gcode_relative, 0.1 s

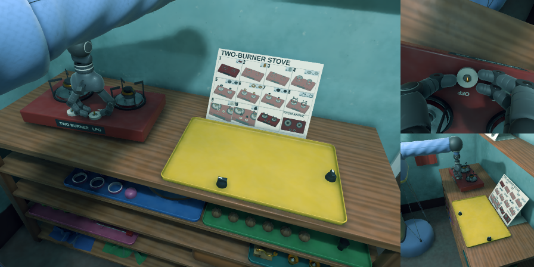R 694 71 86, 0 0 -100, -29 96 0, 39, tips 0 -32 159, 15 30 161, -15 30 161. Base. Camera 13 -562 677, 75 24 -61, 33 -94 5

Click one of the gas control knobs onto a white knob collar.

G91 G1 X0.3 Y0.3 Z3.1 A0.0 B0.0 C0.0 S41.9
